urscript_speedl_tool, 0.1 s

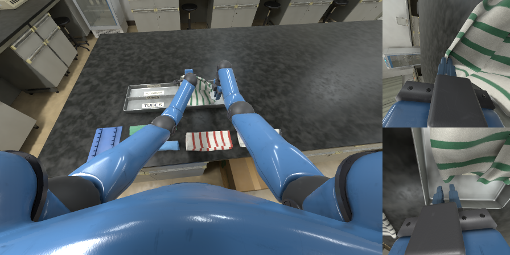R 178 658 626, 0 100 1, -31 -1 95, 17. L -20 585 756, -7 50 86, 5 86 -50, 2. Base. Head 0 60. Camera 1489, 0 87 50, 100 0 0

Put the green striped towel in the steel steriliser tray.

speedl(in_tool([0.008, -0.003, 0.038, 0.05, 0.07, -0.07]), a=5) # right
rq_move(227) # right
speedl(in_tool([0.000, 0.000, 0.000, 0.00, 0.00, 0.00]), a=5) # left
rq_move(246) # left
set_base([0.000, 0.000, 0.00])
set_head([0.00, 0.00])
